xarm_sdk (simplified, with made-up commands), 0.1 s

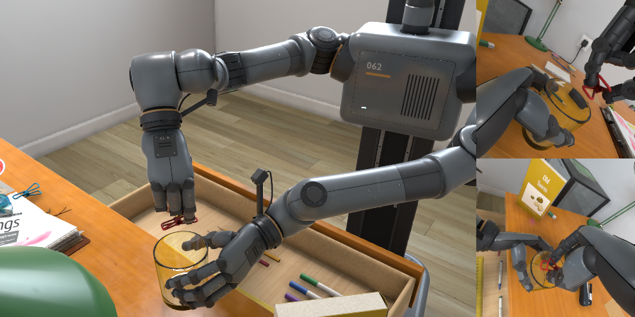R 732 -229 978, -2 0 -100, 78 63 -1, 2, tips 16 33 123, 24 58 125, 6 45 65, -13 42 58. L 756 -217 888, 36 -87 -35, -93 -38 0, 81, tips 17 2 124, 28 -96 125, 6 -94 124, -17 -92 121. Camera 1176 105 1404, -76 -40 -51, -46 89 0
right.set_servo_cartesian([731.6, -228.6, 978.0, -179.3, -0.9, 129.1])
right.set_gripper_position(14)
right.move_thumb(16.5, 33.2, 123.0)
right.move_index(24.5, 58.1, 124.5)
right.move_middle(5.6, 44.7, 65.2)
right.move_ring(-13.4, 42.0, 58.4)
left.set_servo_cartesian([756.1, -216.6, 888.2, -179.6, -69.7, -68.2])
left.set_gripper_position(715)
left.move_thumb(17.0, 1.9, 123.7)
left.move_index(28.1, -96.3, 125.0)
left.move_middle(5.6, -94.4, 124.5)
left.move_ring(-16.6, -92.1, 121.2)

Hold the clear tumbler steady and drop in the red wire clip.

right.set_servo_cartesian([751.5, -218.4, 961.7, -179.7, -0.4, 127.1])
right.set_gripper_position(0)
right.move_thumb(17.7, 39.0, 121.4)
right.move_index(24.6, 53.0, 122.9)
right.move_middle(5.6, 44.9, 65.8)
right.move_ring(-13.3, 42.3, 59.1)
left.set_servo_cartesian([756.1, -216.8, 887.8, -179.7, -69.8, -68.1])
left.set_gripper_position(584)
left.move_thumb(16.9, -8.4, 124.7)
left.move_index(29.1, -92.7, 125.7)
left.move_middle(5.6, -91.1, 124.5)
left.move_ring(-16.7, -89.6, 120.9)
